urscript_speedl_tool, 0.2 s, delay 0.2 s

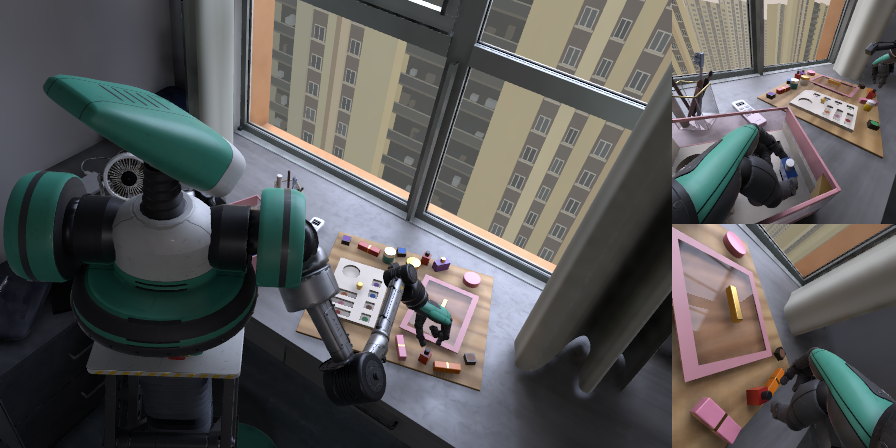R 390 1161 873, 7 93 -37, 99 0 17, 14, tips 15 27 124, 15 69 126, 6 43 75, -10 41 66, -21 39 60. L -85 1182 1154, 35 74 -57, -83 -3 -55, 16, tips 15 -26 124, 15 -69 126, 6 -45 65, -10 -42 57, -22 -41 53. Base. Camera 2046, 8 67 74, 99 -13 0

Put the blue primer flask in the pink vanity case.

speedl(in_tool([0.000, 0.000, 0.000, 0.00, 0.00, 0.00]), a=5) # right
rq_move(217) # right
set_thumb([0.000, 0.000, 0.000]) # right
set_index([0.000, 0.000, 0.000]) # right
set_middle([0.000, 0.000, 0.000]) # right
set_ring([0.000, 0.000, 0.000]) # right
set_little([0.000, 0.000, 0.000]) # right
speedl(in_tool([-0.021, 0.000, 0.024, 0.00, 0.00, 0.00]), a=5) # left
rq_move(253) # left
set_thumb([0.000, 0.000, 0.000]) # left
set_index([0.000, 0.000, 0.000]) # left
set_middle([0.000, 0.000, 0.000]) # left
set_ring([0.000, 0.000, 0.000]) # left
set_little([0.000, 0.000, 0.000]) # left
set_base([0.000, 0.000, 0.00])
